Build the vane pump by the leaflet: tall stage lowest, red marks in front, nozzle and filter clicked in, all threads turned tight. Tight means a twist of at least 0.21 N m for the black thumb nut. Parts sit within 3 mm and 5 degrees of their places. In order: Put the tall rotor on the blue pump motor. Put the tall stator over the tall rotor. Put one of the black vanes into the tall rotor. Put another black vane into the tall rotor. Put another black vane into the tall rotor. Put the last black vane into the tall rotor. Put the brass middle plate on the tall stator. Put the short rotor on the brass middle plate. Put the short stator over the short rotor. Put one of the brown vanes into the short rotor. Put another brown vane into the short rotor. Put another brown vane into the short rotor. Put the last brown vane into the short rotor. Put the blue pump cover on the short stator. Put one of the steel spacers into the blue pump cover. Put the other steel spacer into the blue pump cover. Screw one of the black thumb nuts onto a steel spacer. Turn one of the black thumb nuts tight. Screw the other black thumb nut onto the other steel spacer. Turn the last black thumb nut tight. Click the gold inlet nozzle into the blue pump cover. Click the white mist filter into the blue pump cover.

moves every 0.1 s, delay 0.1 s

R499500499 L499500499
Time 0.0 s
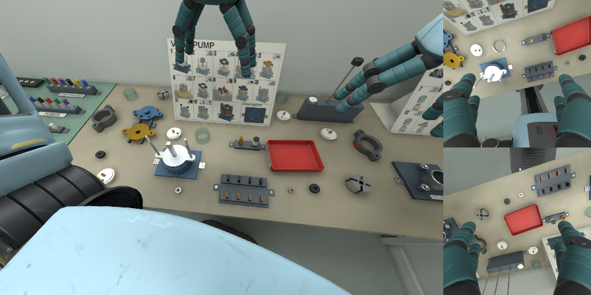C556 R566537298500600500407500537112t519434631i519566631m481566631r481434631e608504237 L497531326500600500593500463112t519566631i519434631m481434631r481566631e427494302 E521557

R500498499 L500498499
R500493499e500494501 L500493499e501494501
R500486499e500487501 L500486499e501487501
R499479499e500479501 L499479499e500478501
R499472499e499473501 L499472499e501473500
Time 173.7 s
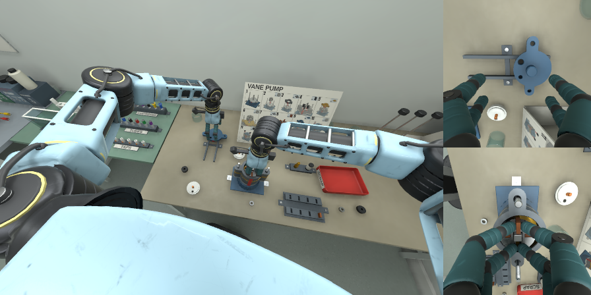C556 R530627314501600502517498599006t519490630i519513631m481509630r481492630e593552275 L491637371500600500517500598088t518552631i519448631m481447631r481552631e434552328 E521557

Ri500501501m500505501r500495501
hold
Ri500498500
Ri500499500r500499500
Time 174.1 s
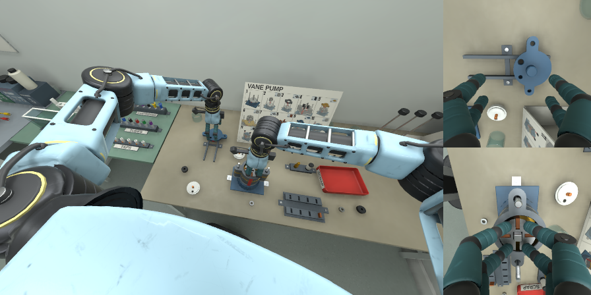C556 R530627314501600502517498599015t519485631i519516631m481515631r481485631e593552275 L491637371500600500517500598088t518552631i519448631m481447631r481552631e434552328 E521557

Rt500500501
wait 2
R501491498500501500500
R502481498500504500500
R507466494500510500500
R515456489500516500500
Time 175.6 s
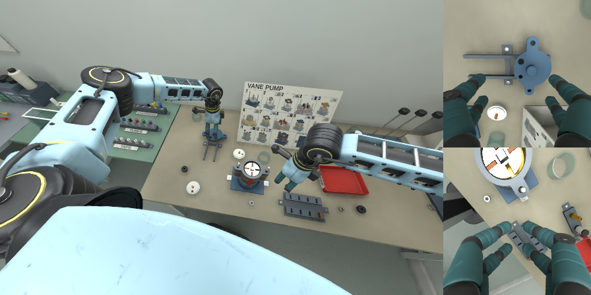C556 R557618298501600502571498570015t519485631i519516631m481515631r481485631e615546254 L491636371500600500517500598088t518552631i519448631m481447631r481552631e434552328 E521557

R555539463499540500500
R555540463499539500500
R555540464499538500500e513507445
R554540464500537500500
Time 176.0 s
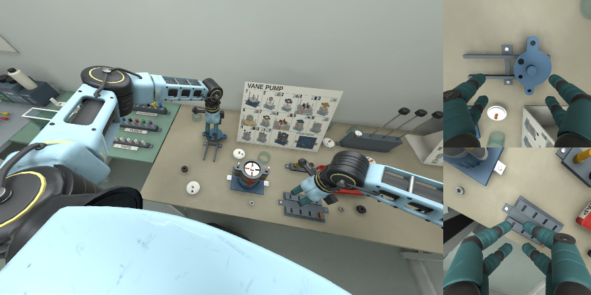C556 R574630287500600501594499535015t519485631i519516631m481515631r481485631e622551236 L491636371500600500517500598088t518552631i519448631m481447631r481552631e434552328 E521557

R554541464500534500500
R552541465500532500500
R545541469499526500500
R536539476500521500500
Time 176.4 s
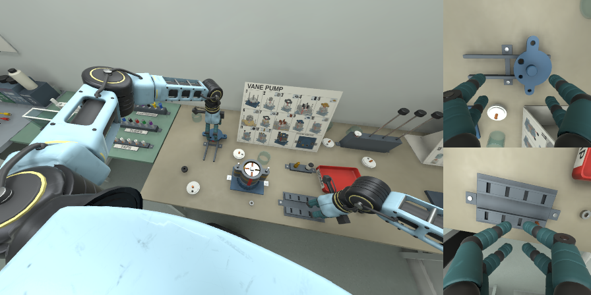C556 R590643277500600501600500500015t519485631i519516631m481515631r481485631e625553220 L491637371500600500517500598088t518552631i519448631m481447631r481552631e434552328 E521557

R523534484500514500500
R513528491
R505518496
hold
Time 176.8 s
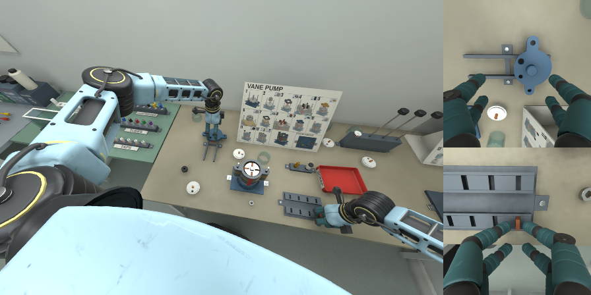C556 R598654272499600500599501484015t519485631i519516631m481515631r481485631e624555215 L491637371500600500517500598088t518552631i519448631m481447631r481552631e434552328 E521557

hold
hold
hold
Rt500506500i500495500m500495500r500505500
hold
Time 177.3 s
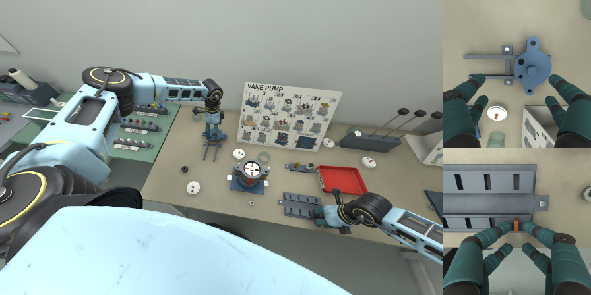C556 R598655272500600501599500484015t519485631i519516631m481515631r481485631e625555216 L491637371500600500517500598088t518552631i519448631m481447631r481552631e434552329 E521557

Ri500495500m500495500
Rt500506500i500495500m500495500r500505500
Rt500506500i500495500m500495500r500505500
Rt500501500i500499500m500495500
